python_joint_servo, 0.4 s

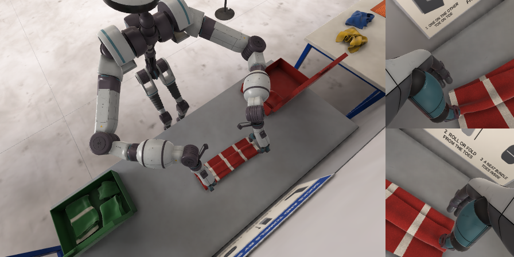R joints 81 43 -70 95 44 -71 54, 803 -191 903, -8 0 -100, 100 -2 -8, 55, tips 22 20 153, 30 96 154, 6 96 154. L joints 86 40 -74 90 46 -68 52, 832 173 905, -7 2 -100, -100 1 7, 55, tips 21 -20 153, 30 -96 154, 6 -96 154. Torso joints 499. Base. Camera 954 -305 1988, -38 20 -90, 60 80 -7
right.servo_j([1.421, 0.756, -1.218, 1.661, 0.763, -1.231, 0.935])
right.gripper.move(0.055)
right.move_thumb(0.022, 0.020, 0.153)
right.move_index(0.030, 0.096, 0.154)
right.move_middle(0.006, 0.096, 0.154)
left.servo_j([1.498, 0.703, -1.299, 1.572, 0.797, -1.183, 0.900])
left.gripper.move(0.055)
left.move_thumb(0.021, -0.020, 0.153)
left.move_index(0.030, -0.096, 0.154)
left.move_middle(0.006, -0.096, 0.154)
torso.move(0.499)
base.move(0.000, 0.000, 0.000)

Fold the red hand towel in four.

right.servo_j([1.434, 0.742, -1.216, 1.639, 0.797, -1.254, 0.913])
right.move_thumb(0.021, 0.020, 0.153)
left.servo_j([1.508, 0.693, -1.296, 1.553, 0.835, -1.203, 0.878])
left.gripper.move(0.056)
left.move_thumb(0.021, -0.020, 0.154)
